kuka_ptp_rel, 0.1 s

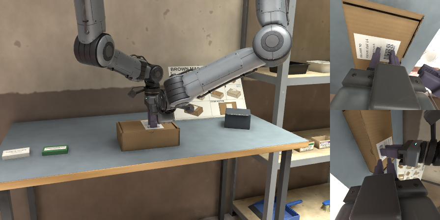R joints -24 1 -55 82 56 -5 -82, 278 -10 139, 84 -4 -55, 55 -2 84, 14. L joints 11 0 -42 69 -28 -75 -24, 365 -12 88, 0 0 -100, -100 5 0, 28. Torso joints 696. Base. Camera -779 305 467, 92 -30 -26, -31 -95 0

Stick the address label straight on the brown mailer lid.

R: PTP_REL {A1 -0.02, A2 0.01, A3 -0.01, A4 0.05, A5 0.02, A6 -0.02, A7 -0.03}
L: GRIP(28.3)
